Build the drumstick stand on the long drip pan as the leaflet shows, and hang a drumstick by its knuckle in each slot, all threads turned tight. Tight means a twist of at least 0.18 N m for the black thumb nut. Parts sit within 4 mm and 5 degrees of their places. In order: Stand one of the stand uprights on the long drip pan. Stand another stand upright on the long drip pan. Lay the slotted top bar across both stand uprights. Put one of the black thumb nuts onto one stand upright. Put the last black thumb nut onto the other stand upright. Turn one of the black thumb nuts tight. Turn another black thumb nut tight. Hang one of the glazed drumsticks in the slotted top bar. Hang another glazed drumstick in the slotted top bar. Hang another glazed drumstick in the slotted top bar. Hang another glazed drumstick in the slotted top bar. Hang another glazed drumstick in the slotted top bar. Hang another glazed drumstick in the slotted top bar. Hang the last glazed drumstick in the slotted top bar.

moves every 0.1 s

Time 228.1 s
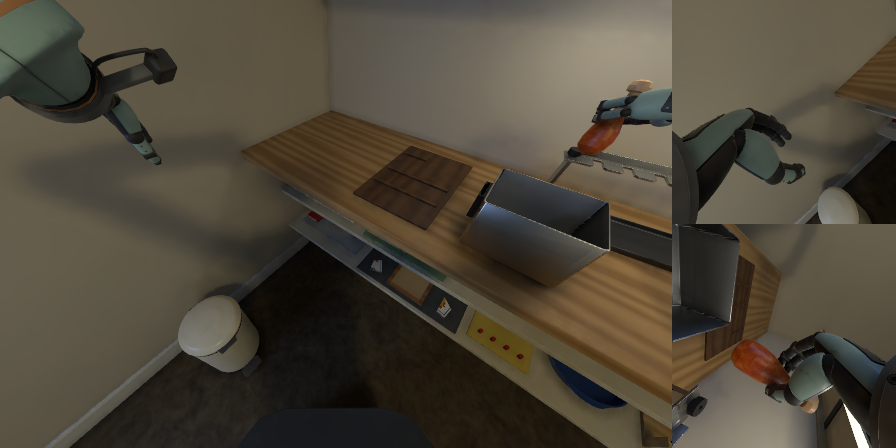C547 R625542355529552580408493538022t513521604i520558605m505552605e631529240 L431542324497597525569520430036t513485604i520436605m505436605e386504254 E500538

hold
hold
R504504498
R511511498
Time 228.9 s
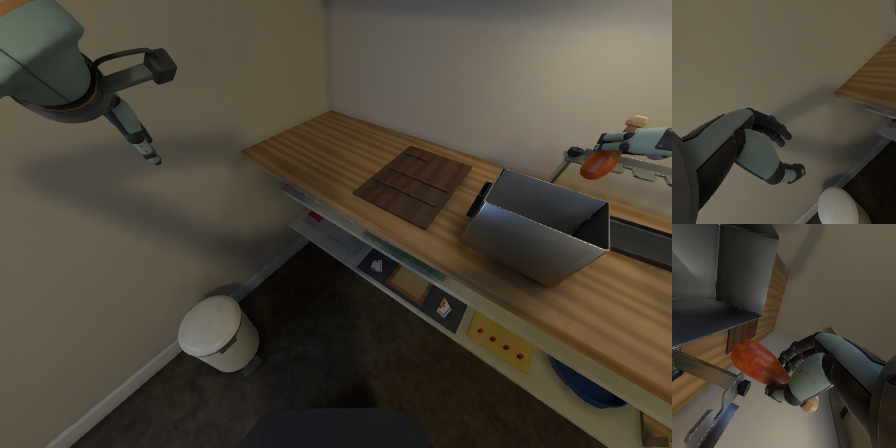C547 R640559355529552580408492539022t513521604i520558605m505552605e631533241 L431541324497597525568520430036t513485604i520436605m505436605e386504254 E500538

R524538499
R516537500
R508533501
R502529501
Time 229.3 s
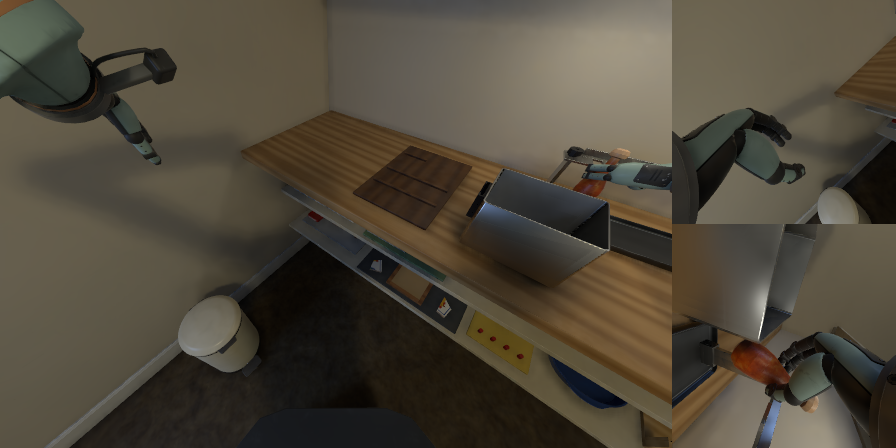C547 R646576356529552580408492539022t513521604i520558605m505552605e632540244 L431541324497597525568520430036t513485604i520436605m505436605e385504254 E500538

R500520500
R499511499
R499504499
hold
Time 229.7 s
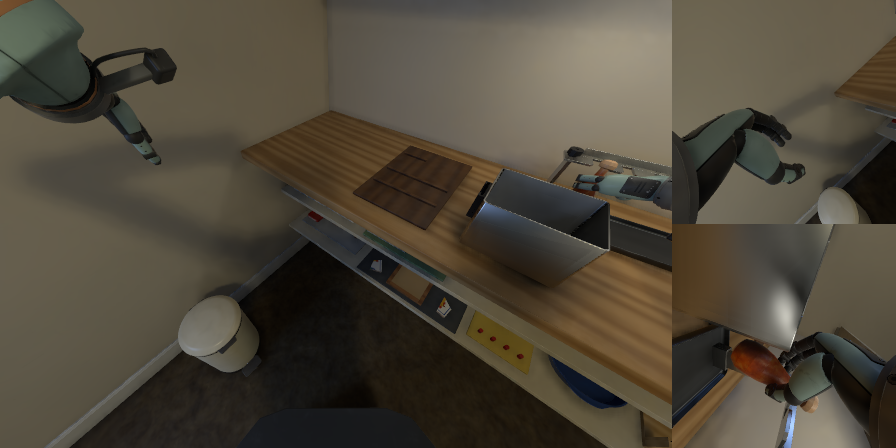C547 R646581356530552580408493539022t513521604i520558605m505552605e632544245 L431541324497597525568520430036t513485604i520436605m505436605e385504254 E500538

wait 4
R498497499
hold
hold
hold
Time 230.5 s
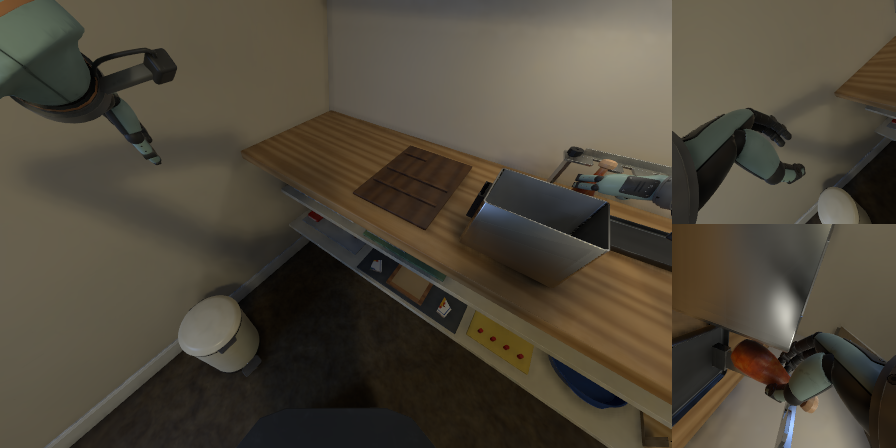C547 R646581356530552580408493539022t513521604i520558605m505552605e632544246 L431541324497597525568520430036t513485604i520436605m505436605e386504254 E500538

E492499
E468498
E436496
E413494
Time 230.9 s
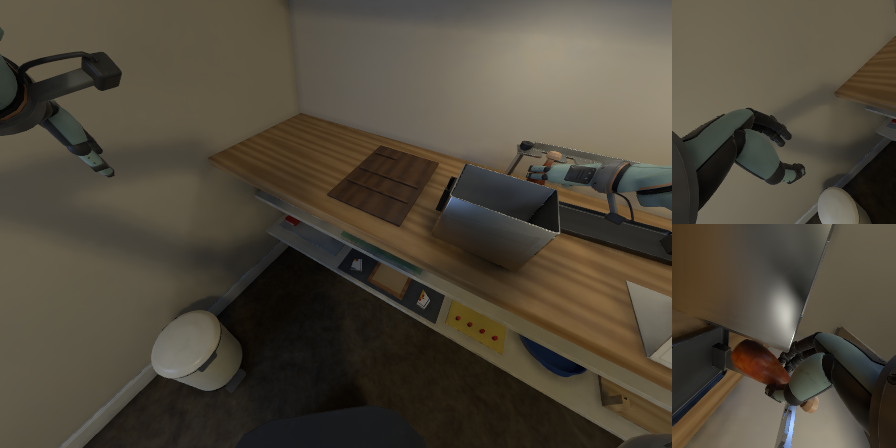C546 R623581378516552584403493524022t513521604i520558605m505552605e628544267 L416542311493597524579520442036t513485604i520436605m505436605e383504235 E491537

E409493
E428494
hold
hold
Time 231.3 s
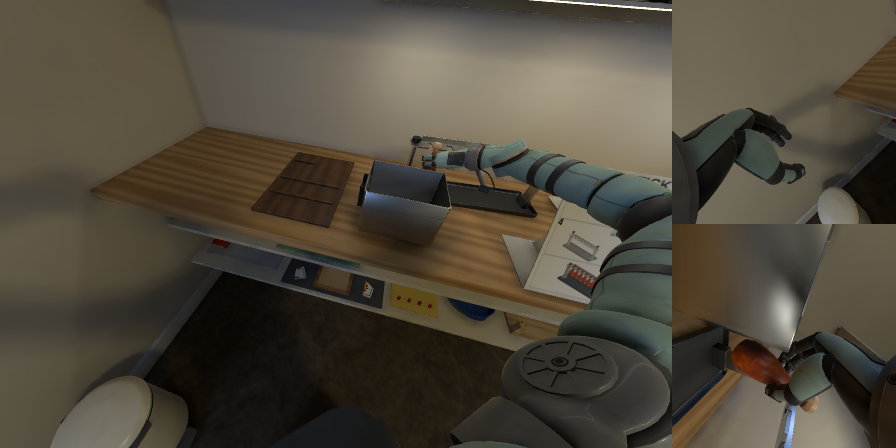C544 R575582407492552585400493495022t513521604i520558605m505552605e611545301 L395543284487597521592520467036t513485604i520436605m505436605e386505201 E474536

hold
hold
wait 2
Rt500518495i499490498
R500497502500499499500
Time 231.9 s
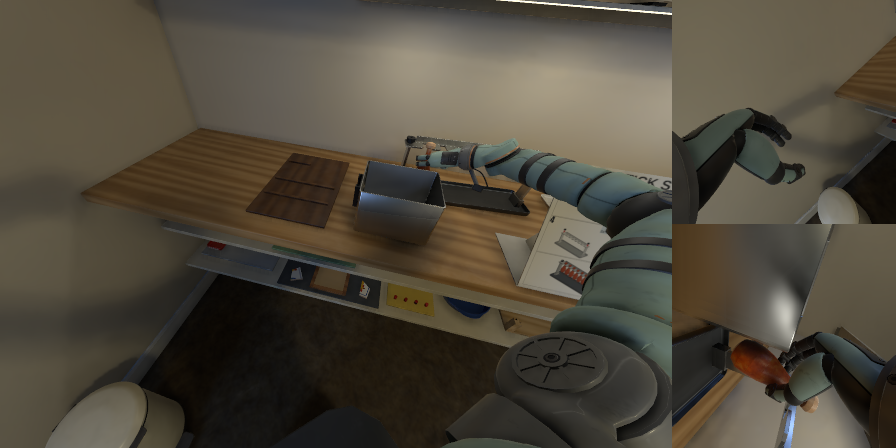C544 R573582408491552585400493493022t512521604i519558605m505552605e610545302 L395543282486597521593520468036t513485604i520436605m505436605e386505199 E473536

R501497509499497496500
R502498515499497495500
R503499519499498497500
R502500518501500499500
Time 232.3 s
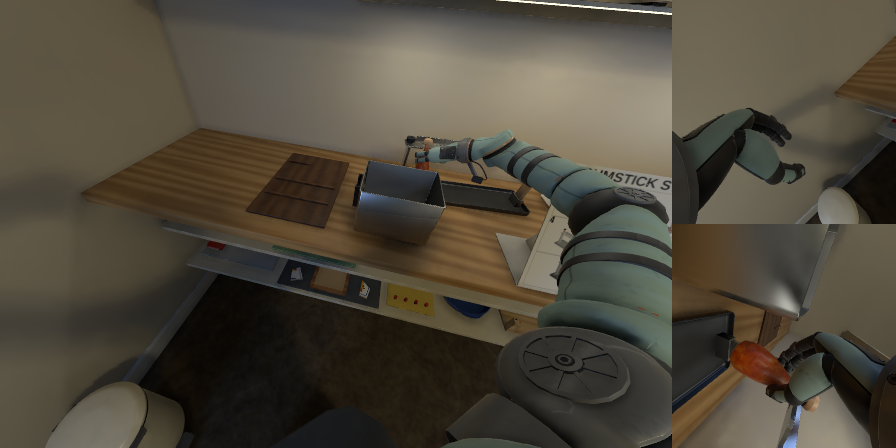C544 R574582415490554584401498489022t511521604i519558605m505553605e604549309 L395543282486597521593520468036t513485604i520436605m505436605e386505199 E473536

R501501514505501499500
R501502509510501498500
R501503505513501498500
R501503503513501498500
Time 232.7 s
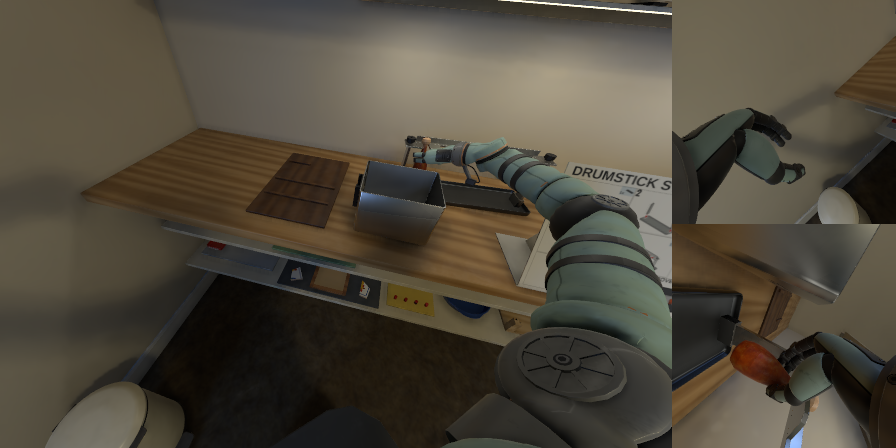C544 R575584420492541591400501490022t511521604i519558605m505553605e602554312 L395543282486597521593520468036t513485604i520436605m505436605e386505199 E473536

R501503501510501498500t502519494
R500502500506500499500t501510498i500495499m500495499
Rt500501500i500499500m500499500
Rt500499500i500501500m500501500
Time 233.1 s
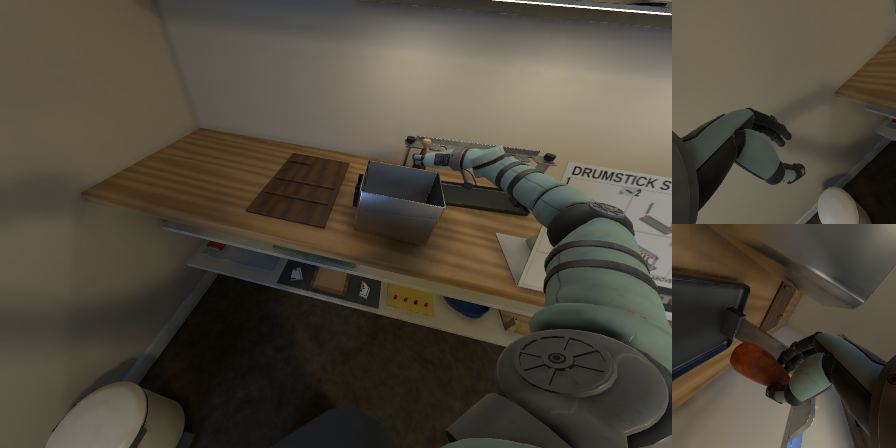C544 R575585421492534594400503491024t511519605i520559606m505553606e603557311 L395543282486597521593520468036t513485604i520436605m505436605e386505199 E473536

Rt500499500i500502500m500502500
Rt501499500i500502500
Rt501498500i500503500m500503500
Rt501496500i500504500m500508500
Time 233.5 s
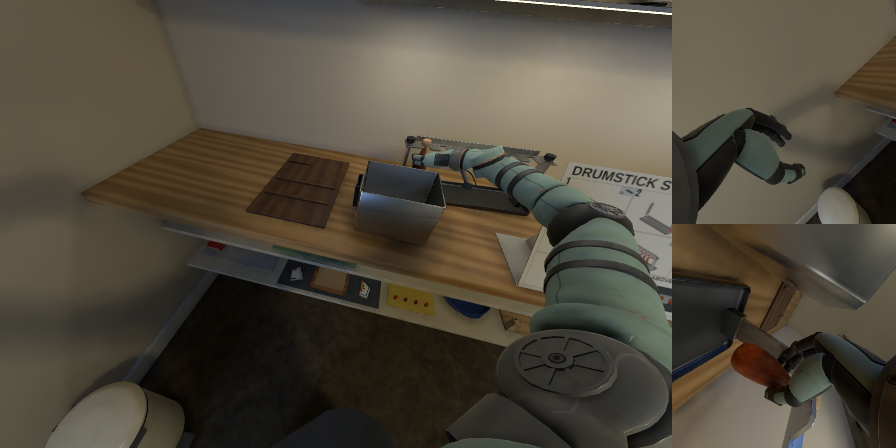C544 R575585421492534594400503491029t511517605i520562606m505556606e603557311 L395543282486597521593520468036t513485604i520436605m505436605e386505199 E473536

Rt501497500m500509499
Rt501499500i500501500m501506500
Ri500499500m501502500
Rt501501500
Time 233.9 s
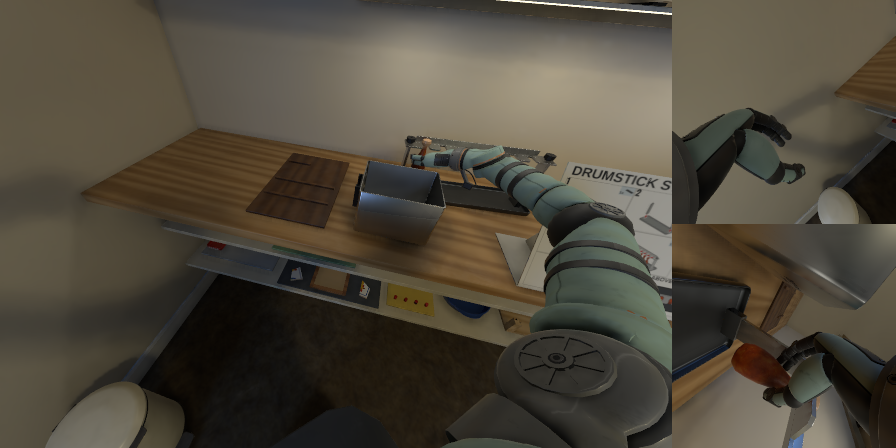C544 R575585421492534594400503491035t513516604i520563606m506563606e603557311 L395543282486597521593520468036t513485604i520436605m505436605e386505199 E473536

Rm500499500
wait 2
R499494493
R498490487
R498484479499500500500
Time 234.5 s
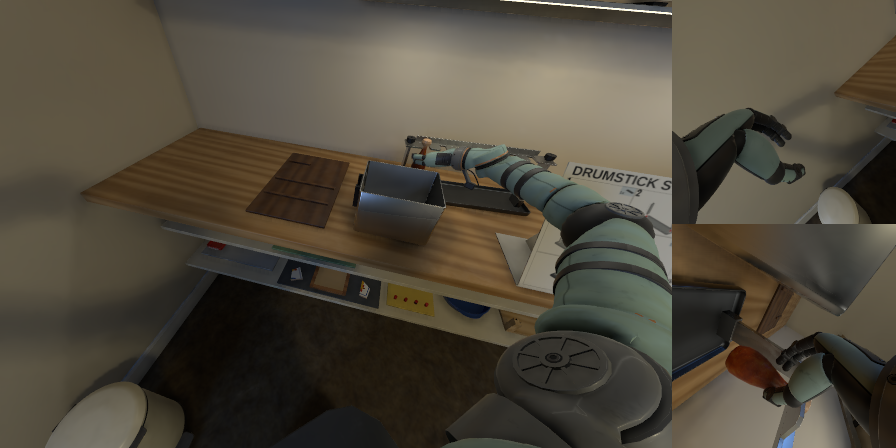C544 R575583417493534594400503491034t513516604i520563606m505563606e605555308 L395543282486597521593520468036t513485604i520436605m505436605e386505199 E473536

R495477472497500500500t500498500i500502500m500502500
R488473468492498499500
R483470467487497499500
R480469467483497499500
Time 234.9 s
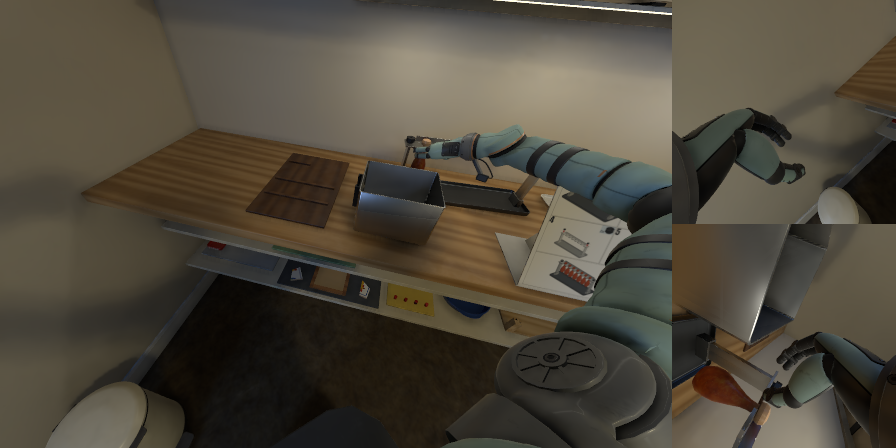C544 R569572404491547588401503489038t513514604i520565606m505565606e611541300 L395543282486597521593520468036t513485604i520436605m505436605e386505200 E473536

R478469468481497498500
R479469468480497498500
R480469467480498498500
R481471466480499498500
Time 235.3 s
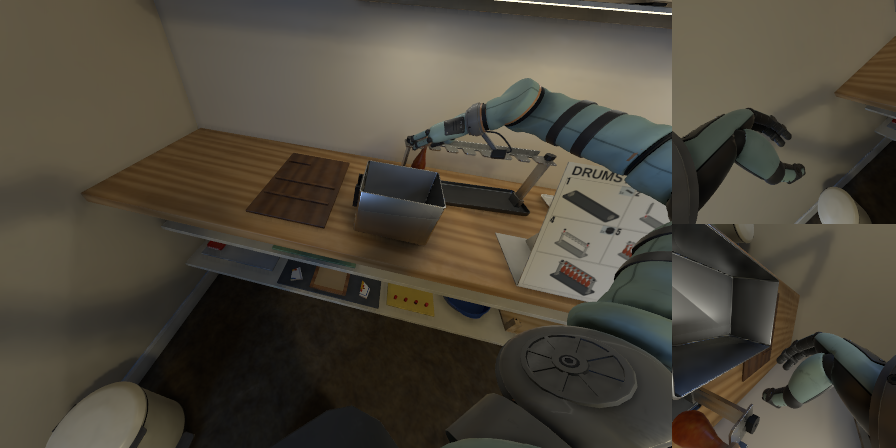C544 R561561392491568573401503485038t513514604i520565606m505565606e612531296 L395543282486597521593520468036t513485604i520436605m505436605e386505200 E473536

R482473465480499499500
R482474463480499499500
R482476461480499498500
R483478459481499498500
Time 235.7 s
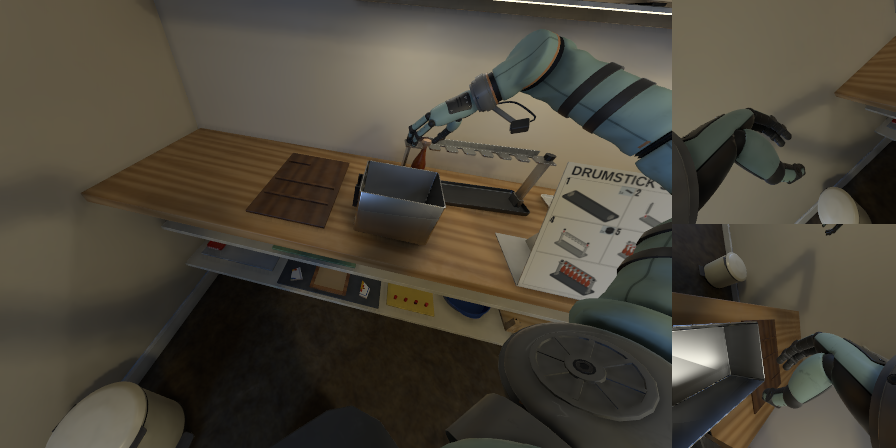C544 R553550373493588547401501483038t513514604i520565606m505565606e611529296 L395543282486597521593520468036t513485604i520436605m505436605e386505200 E473536

R485479458481500498500
R486481456480501498500
R487483455480501498500
R487483454480501498500
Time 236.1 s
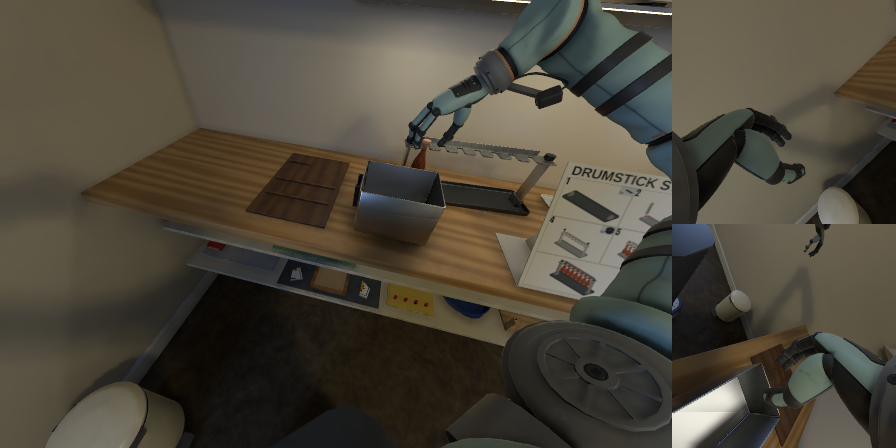C544 R547544353496598521401499485038t513514604i520565606m505565606e611528296 L395543282486597521593520468036t513485604i520436605m505436605e386505200 E473536

R487483454480501498500
R488484454480501497500
R488485454480501497500
R488485456481501498500
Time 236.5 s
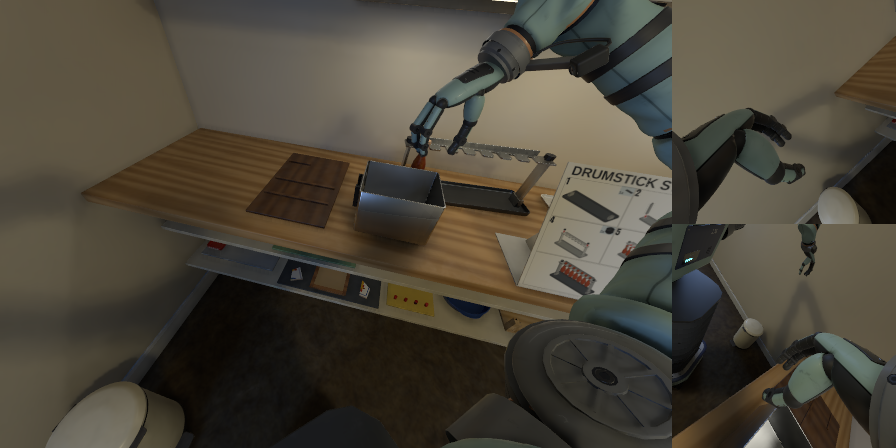C544 R542537333501600492401500487038t513514604i520565606m505565606e610527296 L395543282486597521593520468036t513485604i520436605m505436605e386505200 E473536

R489486460482501499500
R492489470486501499500
R495492480491500499500
R497495489
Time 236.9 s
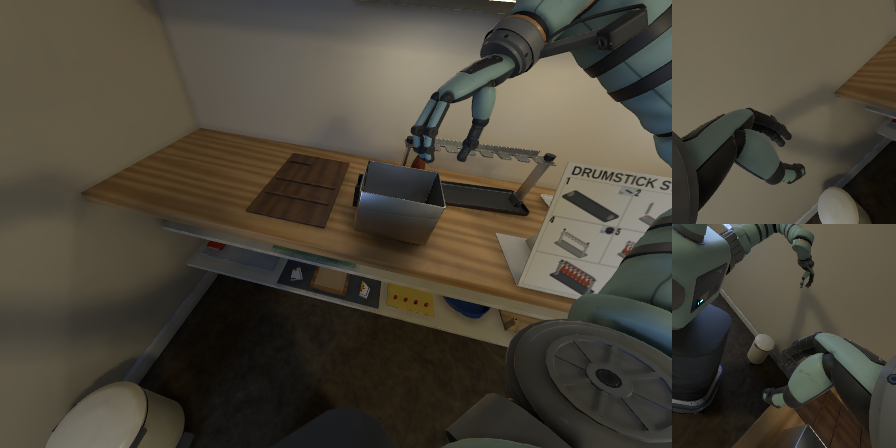C544 R539534321503597475401500488038t513514604i520565606m505565606e610527297 L395543282486597521593520468036t513485604i520436605m505436605e386505200 E473536

R499498496498500500500
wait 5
R500499499
hold
hold
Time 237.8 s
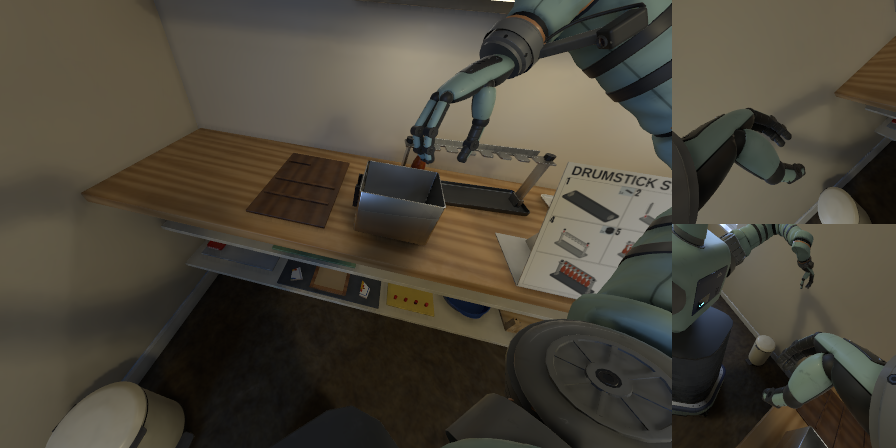C544 R539534321503597474401500488038t513514604i520565606m505565606e610527297 L395543282486597521593520468036t513485604i520436605m505436605e386505200 E473536

hold
B500497499
B499491497
B499484496
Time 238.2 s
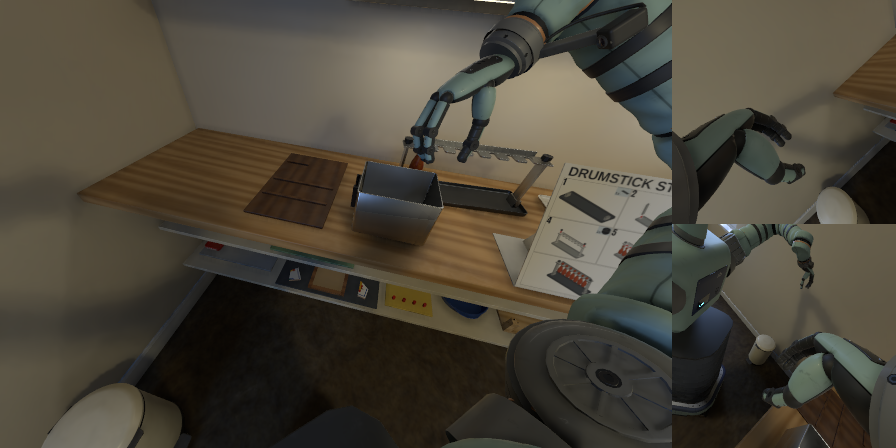C543 R539534321503597474401500488038t513514604i520565606m505565606e610527297 L395543283487597521593520468036t513485604i520436605m505436605e387505200 E473536

B499477494
B498471491
B498465489
B497460488
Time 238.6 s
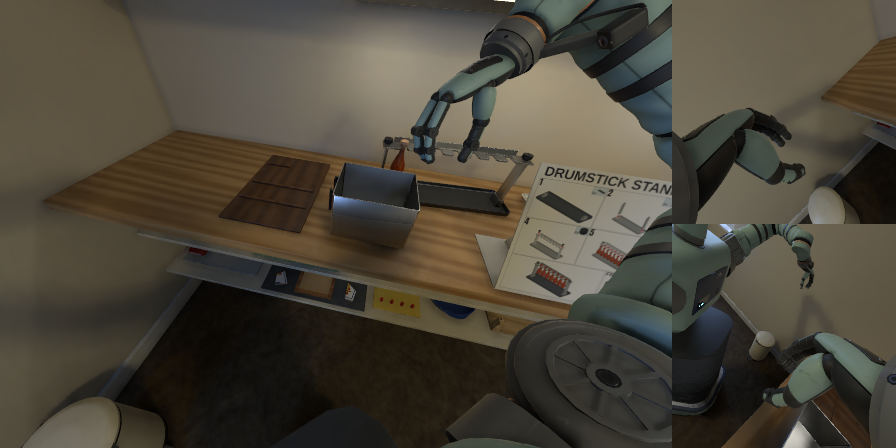C544 R539534321503597474401500488038t513514604i520565606m505565606e608527296 L395543283487597521593520468036t513485604i520436605m505436605e385505198 E473536

B497454487
B497449486
B496445484
B495441482
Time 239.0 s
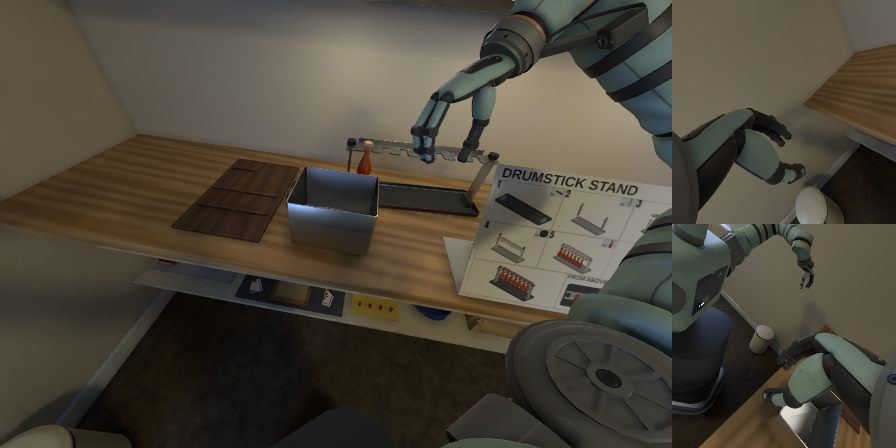C544 R539534321503597474401500488038t513514604i520565606m505565606e610527297 L395543282487597521593520468036t513485604i520436605m505436605e387505200 E473536

B495437482
B495434481
B495431480
B495430479
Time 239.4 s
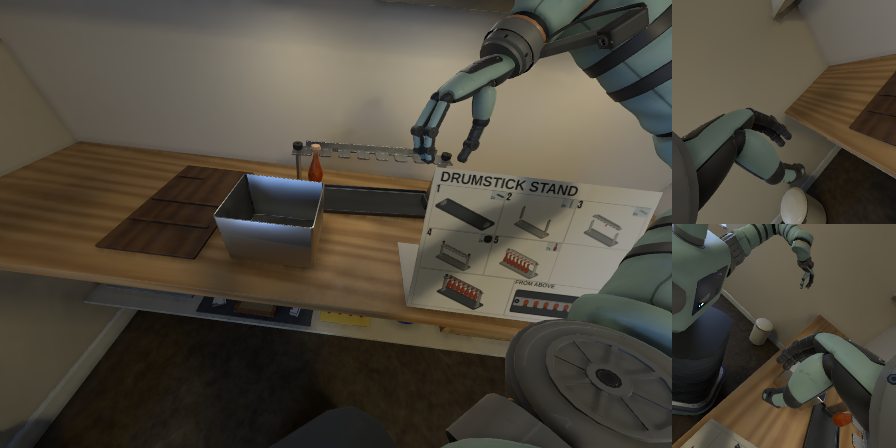C544 R539534321503597474401500488038t513514604i520565606m505565606e606527296 L395543282487597521593520468036t513485604i520436605m505436605e383505197 E473536

B495429479
B495429479
B495428479
B494429480
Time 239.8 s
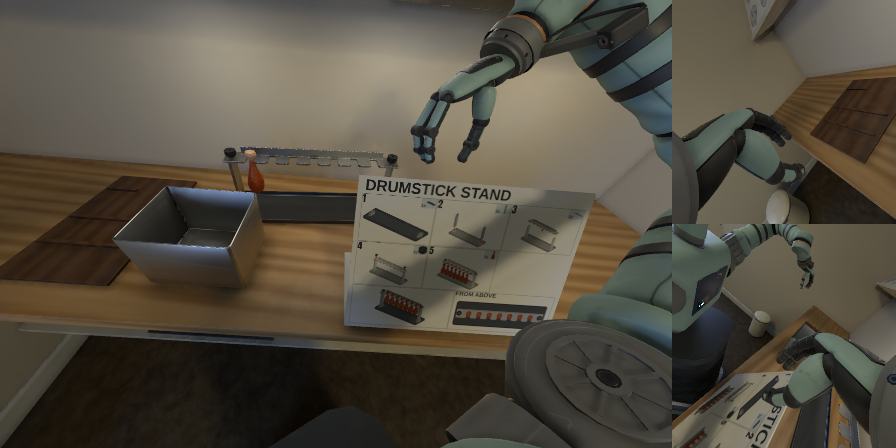C544 R539534321503597474401500488038t513514604i520565606m505565606e606527296 L395543282486597521593520468036t513485604i520436605m505436605e383505197 E473536

B494431480
B495433480
B496435481
B496438482
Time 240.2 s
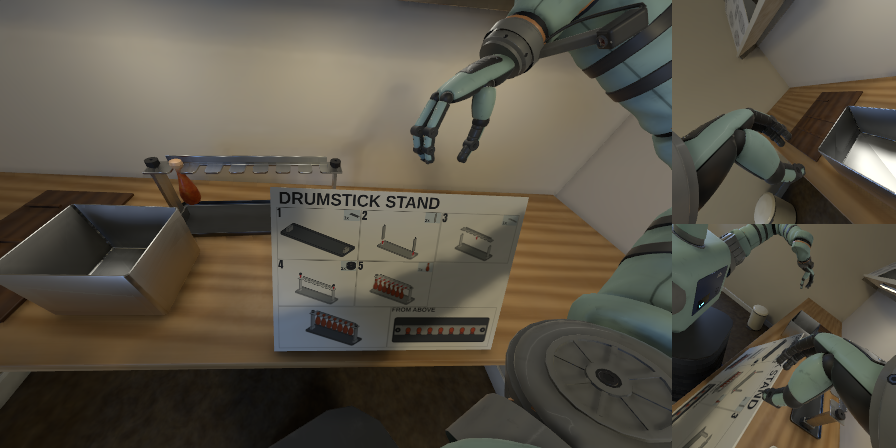C544 R539534321503597474401500488038t513514604i520565606m505565606e606527296 L395543282486597521593520468036t513485604i520436605m505436605e383505197 E473536

B496442483
B496446484
B496450486
B497456487
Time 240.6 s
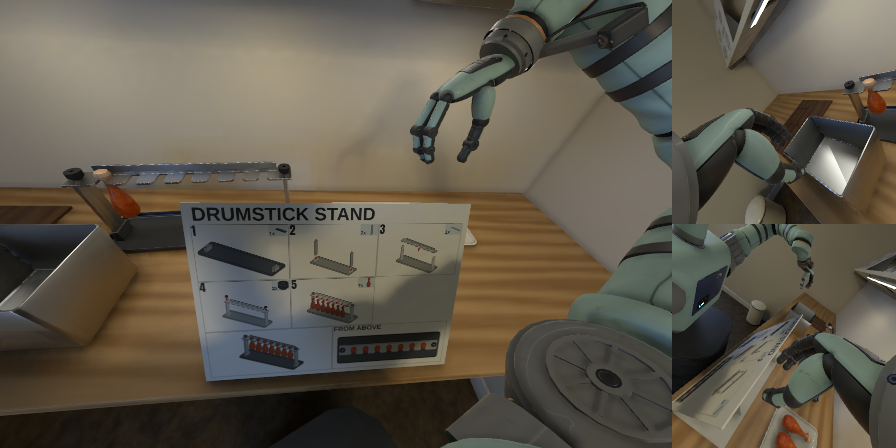C544 R539534321503597474401500488038t513514604i520565606m505565606e606527296 L395542282486597521593520468036t513485604i520436605m505436605e383505197 E473536

B497462489
B498467491
B498473492
B499479494
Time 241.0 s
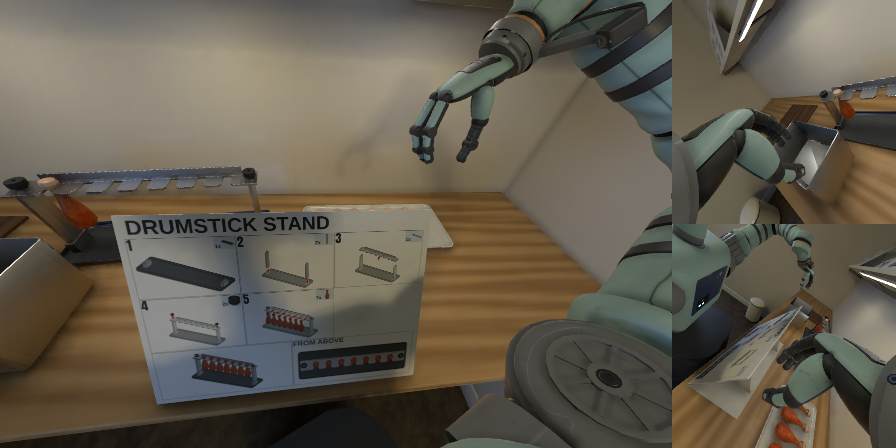C544 R539534321503597474401500488038t513514604i520565606m505565606e608527296 L394543282486597521593520468036t513485604i520436605m505436605e384505198 E473536

B499486496
B499493498
hold
hold
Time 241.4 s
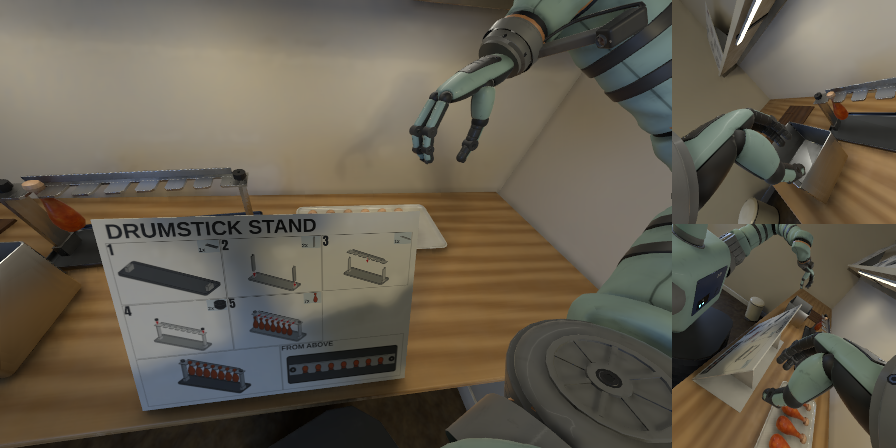C544 R539534321503597474401500488038t513514604i520565606m505565606e609527297 L394543282486597521593520468036t513485604i520436605m505436605e385505199 E473536

hold
hold
hold
hold
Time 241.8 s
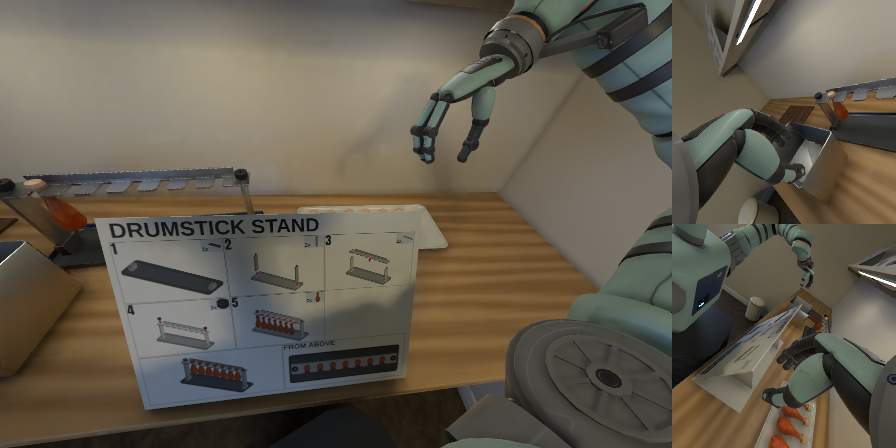C544 R539534321503597474401500488038t513514604i520565606m505565606e610527297 L395543282486597521593520468036t513485604i520436605m505436605e386505200 E473536

hold
hold
hold
hold
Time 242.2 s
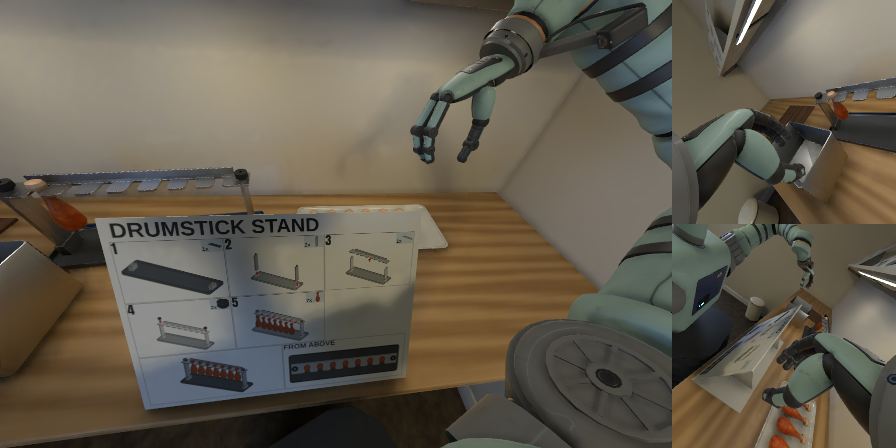C544 R539534321503597474401500488038t513514604i520565606m505565606e610527297 L395543282486597521593520468036t513485604i520436605m505436605e386505200 E473536

hold
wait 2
R502504503
R504512510
R508523519
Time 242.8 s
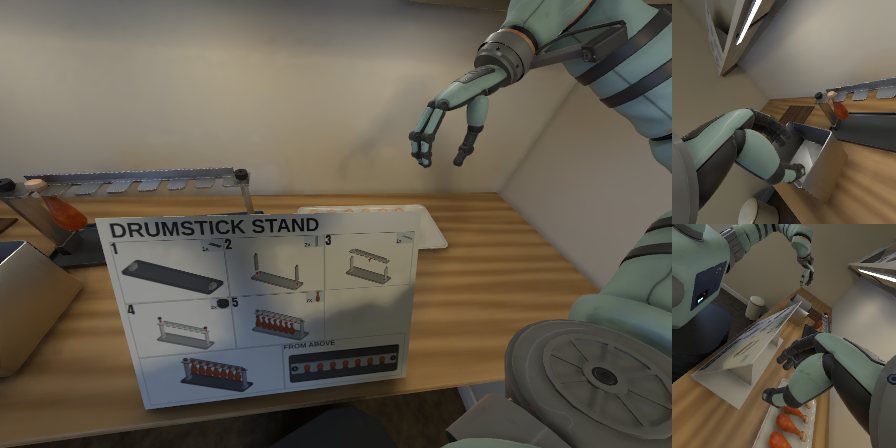C544 R540537323503597474401500488038t513514604i520565606m505565606e610527297 L395543282486597521593520468036t513485604i520436605m505436605e386505200 E473536

R512532526
R514537531
R514539533
R514540533
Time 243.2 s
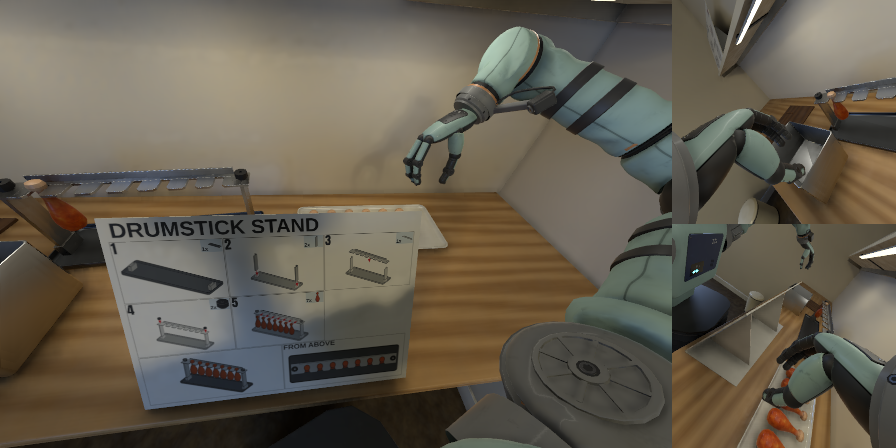C544 R546555339502596474401499488038t513514604i520565606m505565606e610530298 L395543282486597521593520468036t513485604i520436605m505436605e386505200 E473536

R514539532
R513539533
R513539533
R513540533
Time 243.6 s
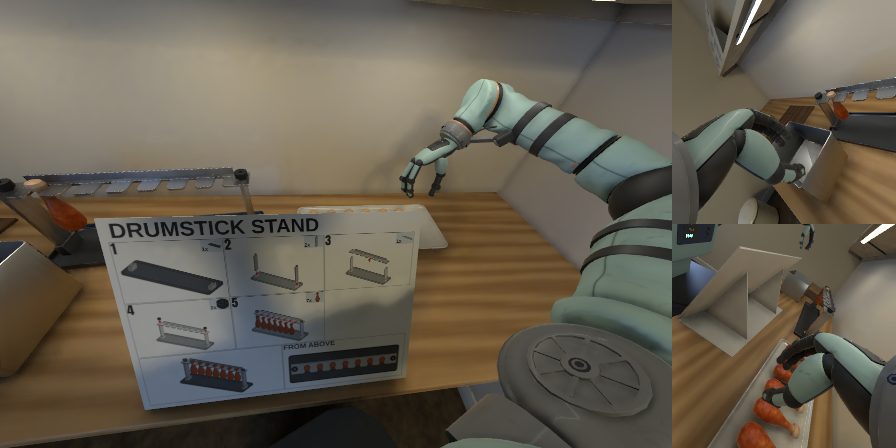C544 R552573354502596474401499488038t513514604i520565606m505565606e607538305 L395543282486597521593520468036t513485604i520436605m505436605e386505199 E473536

R513539533
R513538532
R512535529501501499500
R509527523
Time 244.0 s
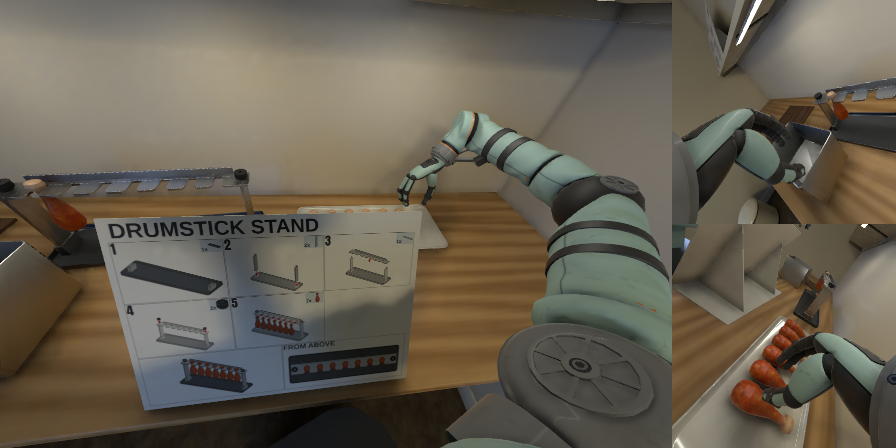C544 R557589366502596473401499488038t513514604i520565606m505565606e599547314 L395543282486597521593520468036t513485604i520436605m505436605e386505199 E473536

R506518515
R502508507
hold
R499498499
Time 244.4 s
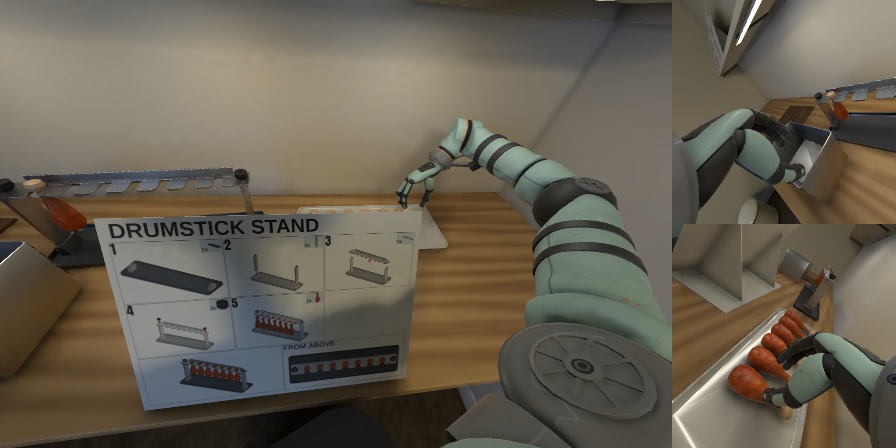C544 R559594371503596474401500489038t513514604i520565606m505565606e595551317 L395543282486597521593520468036t513485604i520436605m505436605e386505199 E473536

hold
hold
R499508500
R498518500
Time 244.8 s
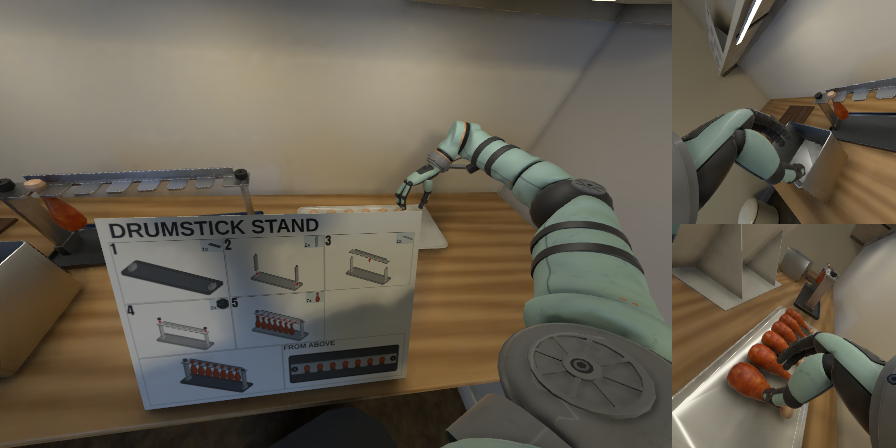C544 R559597371503597474401500489038t513514604i520565606m505565606e595551317 L395543282486597521593520468036t513485604i520436605m505436605e386505199 E473536

R498524499
R499526499
R499522499
R499517499t500503500i500496500m500497500
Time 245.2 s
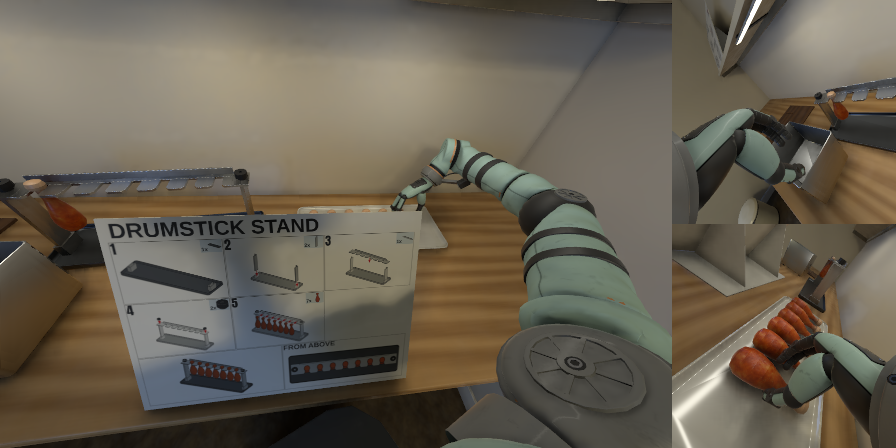C544 R558608372503597474401500489038t513514604i520565606m505565606e594557318 L395543282486597521593520468036t513485604i520436605m505436605e386505199 E473536

R500512498t500505500i500494500m500494500
R500507498t500505500i500494500
Rt500505500i500498500m500494500
Rt500499500m500494500
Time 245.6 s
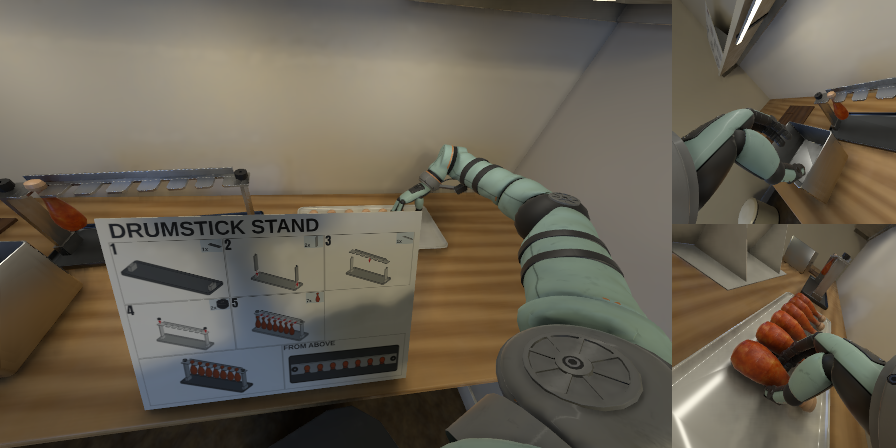C544 R558611372503597474401500489029t513518605i520561606m505558606e593559318 L395543282486597521593520468036t513485604i520436605m505436605e386505199 E473536

Rt500499500m500494500
Rm500494500
Rt500505499i500496499m500499499
Rt501511498i500494498m500498498
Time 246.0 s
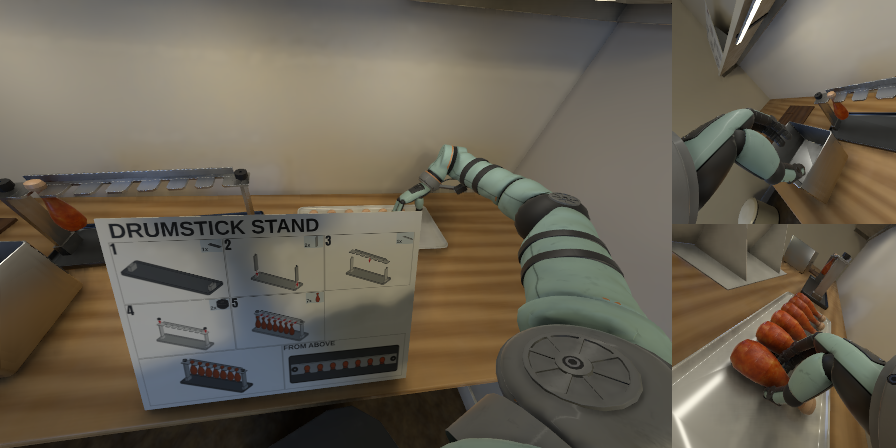C544 R558611372503597474401500489027t513517604i520559606m505554606e593559318 L395543282486597521593520468036t513485604i520436605m505436605e386505199 E473536

Rt501512498
Rt501512498i500494499m500496498
Rt501513497i499493499m500495498
Rt501513497
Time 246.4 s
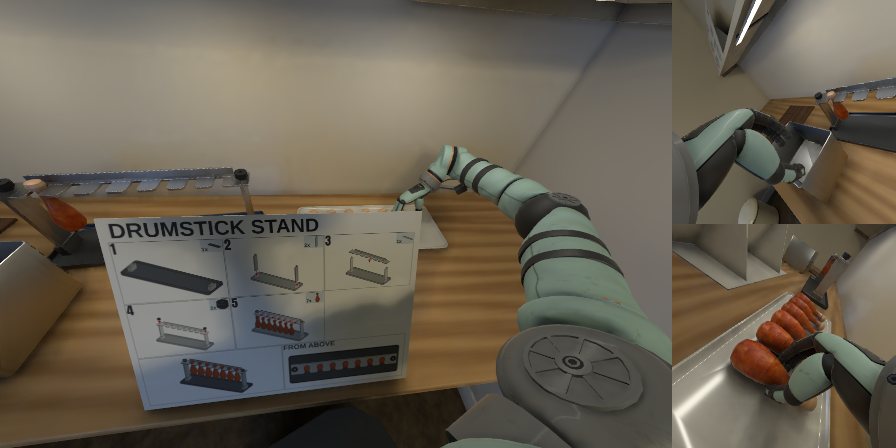C544 R558611372503597474401500489024t512520604i520559605m506554605e593559318 L395543282486597521593520468036t513485604i520436605m505436605e386505199 E473536

Rt501514497i499491498m499494498
hold
Rt502514497m499493498
R500493498t502515496i499491498
R499487498
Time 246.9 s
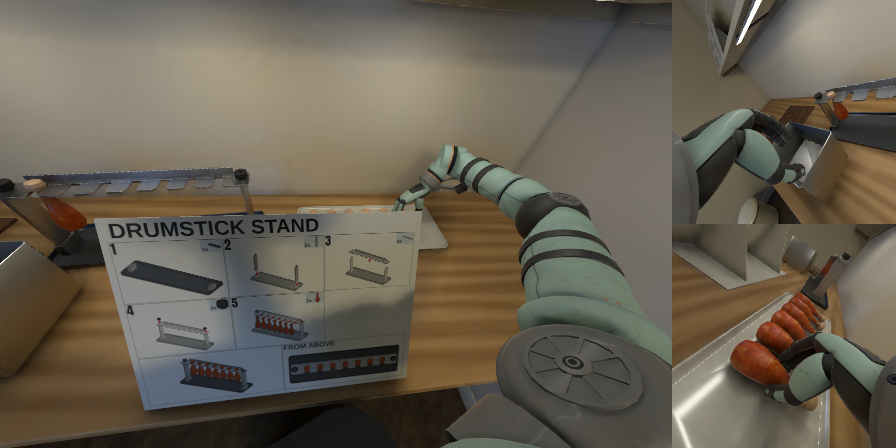C544 R558611372503597474401500489023t512520604i520558605m505554605e594558318 L395543282486597521593520468036t513485604i520436605m505436605e386505199 E473536

R499478499t502516496
R499470499502500500500
R496466499505500501500t503518495i499489497m500493497
R493464500509500502500m500492497
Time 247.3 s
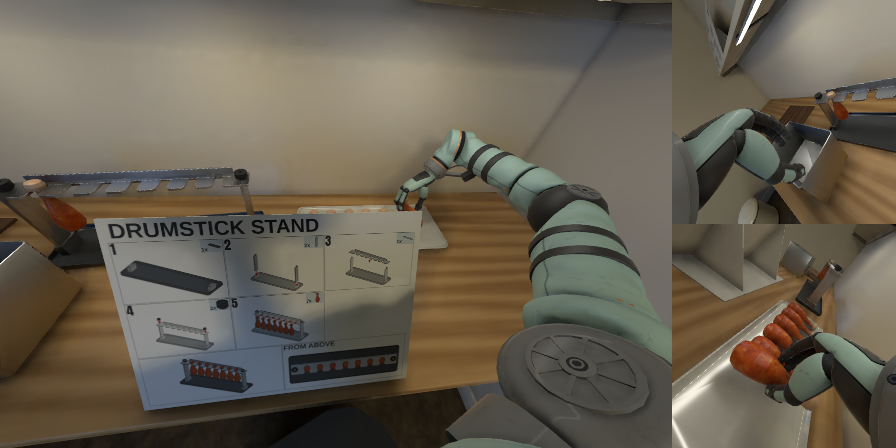C544 R558600372502598478401500489023t512520604i520558605m505554605e596553316 L395543282486597521593520468036t513485604i520436605m505436605e386505199 E473536

R490464501513500502500
R488465502517500503500
R487465503519500503500
R487465503519500503500
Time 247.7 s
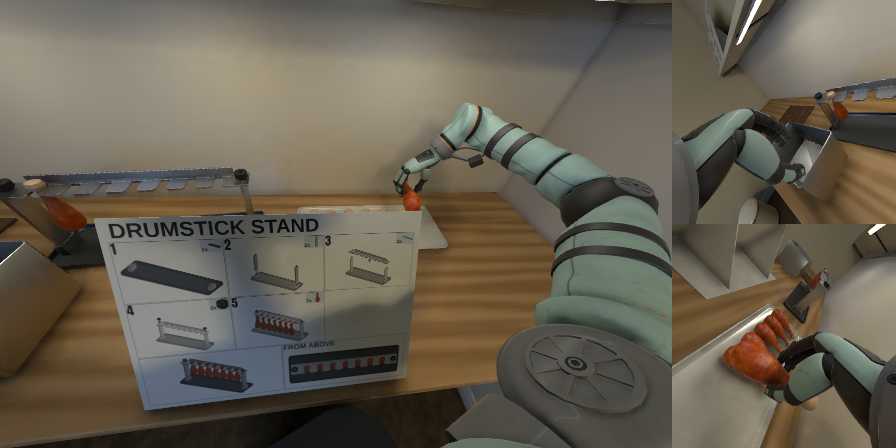C544 R553585374499600502401499489023t513520604i521558605m506553605e602546311 L395543282486597521593520468036t513485604i520436605m505436605e386505199 E473536

R488466503518500503500
R487466503518500504500
R487466502519500503500
R487466502519500503500
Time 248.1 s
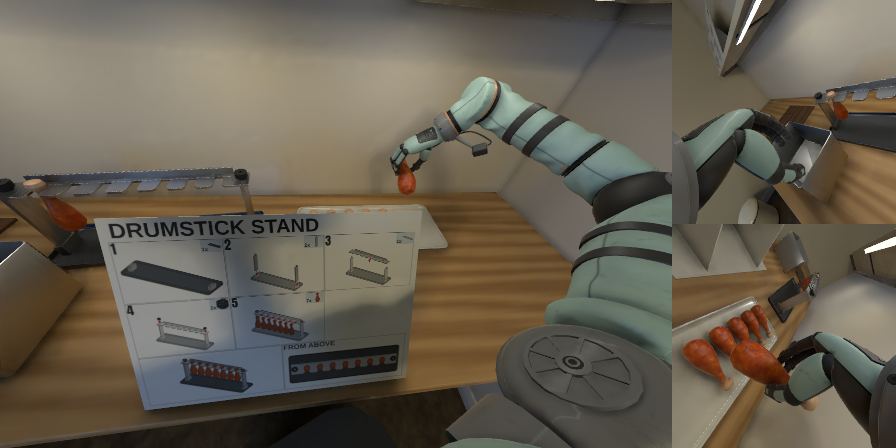C544 R547570377495595530401498488023t513520604i521558605m506553605e606540306 L395543282486597521593520468036t513485604i520436605m505436605e386505199 E473536

R487466503519500503500
R487467503519500503500
R487467503519499503500
R488467504519499503500
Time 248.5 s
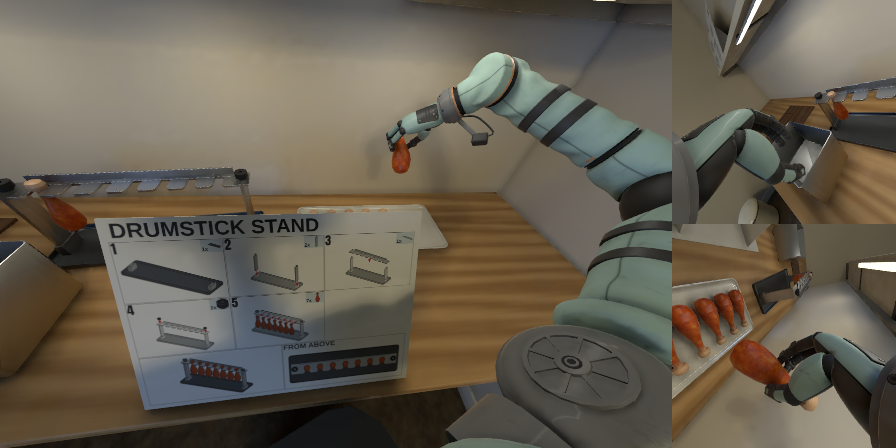C544 R541556380491582556401498487023t513520604i521558605m506553605e608536303 L395543282486597521593520468036t513485604i520436605m505436605e386505199 E473536

R487467504519500503500
R487467503519500503500
R488470503518500503500
R489473502516500503500
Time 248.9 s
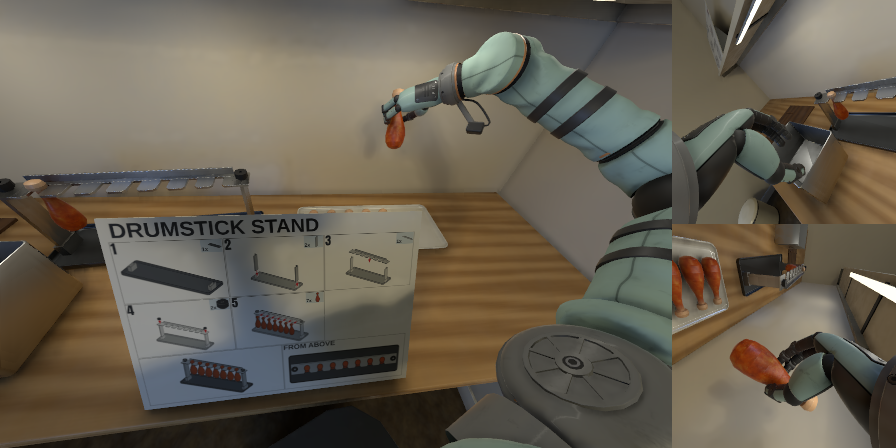C544 R536543383488566574401497487023t513520604i521558605m506553605e609534302 L395543282486597521593520468036t513485604i520436605m505436605e386505199 E473536

R492480501512500502500
R495487500508499501500
R498492500
hold
